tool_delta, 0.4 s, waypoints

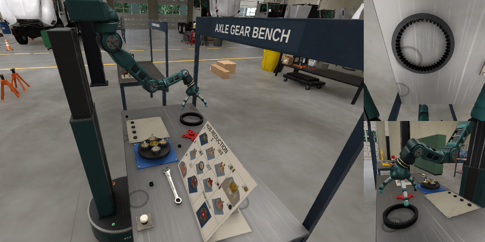R 87 588 1301, 0 100 0, -97 0 22, 148, tips 0 -107 137, 93 54 138, -94 54 138. Base. Camera 708, 1 49 87, 100 -2 0

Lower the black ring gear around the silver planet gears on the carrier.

R500499525t500498498i501501499m499501499 B500500500
